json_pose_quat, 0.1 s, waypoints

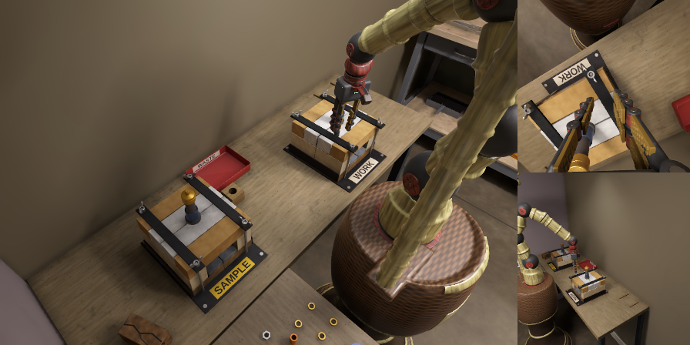R 371 -115 221, 2 1 -100, 39 92 2, 36. Base. Camera -110 685 981, 50 -45 -74, -67 -74 0
{"arm": {"position": [0.371, -0.115, 0.221], "rotation": [0.008, 0.198, 0.980, 0.007], "gripper": 0.036}, "base": [0.000, 0.000, 0.000]}

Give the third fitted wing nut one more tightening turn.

{"arm": {"position": [0.332, -0.117, 0.208], "rotation": [0.005, 0.068, 0.998, 0.004]}, "base": [0.000, 0.000, 0.001]}
